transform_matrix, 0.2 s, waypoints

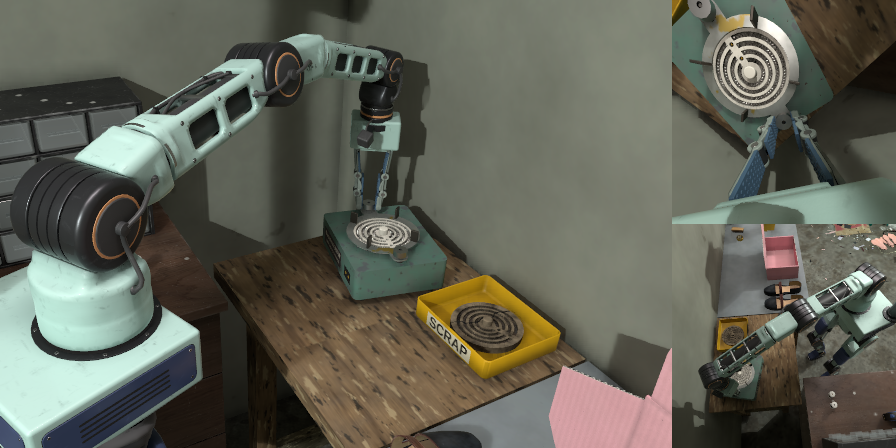R 722 107 113, 0 1 -100, -62 78 0, 25. Base. Camera -310 -622 792, 68 53 -51, 64 -77 5
matrix: -0.784 -0.620 0.000 0.722 -0.620 0.784 0.007 0.107 -0.004 0.005 -1.000 0.113; gripper: 0.025
base: 0.000 0.000 0.000

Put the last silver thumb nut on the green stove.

matrix: -0.768 -0.641 0.000 0.722 -0.641 0.768 0.007 0.106 -0.004 0.005 -1.000 0.112; gripper: 0.035
base: -0.001 0.000 0.000
